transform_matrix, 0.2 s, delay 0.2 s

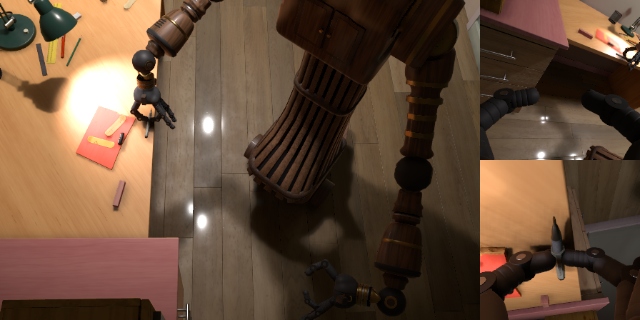R 465 -418 9, 36 30 -88, -54 84 7, 5, tips 0 -13 129, 23 84 142, 0 9 130, -23 86 142. L 655 333 195, 34 -89 -31, -80 -45 40, 39, tips 0 30 131, 23 -102 129, 0 -27 131, -23 -102 129. Camera 1035 273 1579, -37 -20 -91, -59 80 7
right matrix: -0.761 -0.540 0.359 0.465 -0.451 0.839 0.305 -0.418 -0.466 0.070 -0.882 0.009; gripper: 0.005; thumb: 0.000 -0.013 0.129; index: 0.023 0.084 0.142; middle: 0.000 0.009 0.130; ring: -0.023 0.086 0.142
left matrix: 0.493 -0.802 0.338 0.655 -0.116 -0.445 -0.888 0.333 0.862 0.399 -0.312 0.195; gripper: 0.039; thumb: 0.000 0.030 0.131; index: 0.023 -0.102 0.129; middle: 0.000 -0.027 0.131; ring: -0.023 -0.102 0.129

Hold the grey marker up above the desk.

right matrix: -0.810 -0.467 0.354 0.476 -0.348 0.869 0.351 -0.398 -0.472 0.161 -0.867 0.056; gripper: 0.000; thumb: 0.000 -0.006 0.124; index: 0.023 0.078 0.145; middle: 0.000 -0.002 0.124; ring: -0.023 0.088 0.140
left matrix: 0.742 -0.604 0.290 0.656 0.055 -0.377 -0.925 0.258 0.668 0.702 -0.246 0.183; gripper: 0.028; thumb: 0.000 0.024 0.129; middle: 0.000 -0.021 0.131
